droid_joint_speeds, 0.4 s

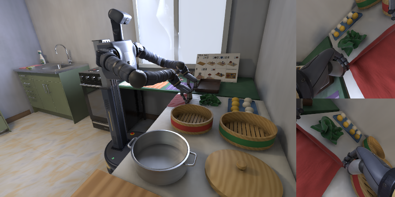R joints 73 27 -94 102 36 -72 79, 552 -43 66, 0 -1 -100, 100 9 0, 0, tips 13 49 120, 20 56 125, 4 54 124, -12 51 122, -28 52 109. L joints 45 46 -57 106 37 -68 43, 562 189 64, -1 0 -100, -98 18 1, 0, tips 17 -44 122, 20 -59 126, 4 -55 125, -13 -51 122, -28 -53 109. Torso joints 681. Base. Camera 708 -1027 521, -38 84 -39, 92 38 -8

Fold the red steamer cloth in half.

[0.09, -0.03, 0.07, -0.16, 0.15, 0.05, -0.16, 1.00, 0.000, 0.000, 0.000, 0.000, 0.000, 0.000, 0.000, 0.000, 0.000, 0.000, 0.000, 0.000, 0.000, 0.000, 0.000, 0.15, -0.10, 0.03, -0.18, 0.11, -0.05, -0.13, 1.00, 0.000, 0.000, 0.000, 0.000, 0.000, 0.000, 0.000, 0.000, 0.000, 0.000, 0.000, 0.000, 0.000, 0.000, 0.000, 0.001, 0.000, 0.000, 0.000]
